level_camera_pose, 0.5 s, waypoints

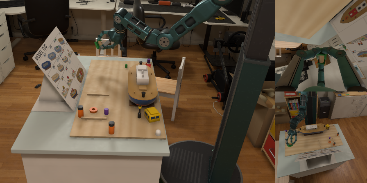R -171 571 1466, -68 69 24, -73 -61 -32, 29, tips 0 -10 153, 9 5 152, -41 24 153. Base. Camera 716, 3 51 86, 100 -6 0
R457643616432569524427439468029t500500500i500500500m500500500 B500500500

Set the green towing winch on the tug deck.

R454633601427552544454415524015t500501500i498499499m509495498 B500500501
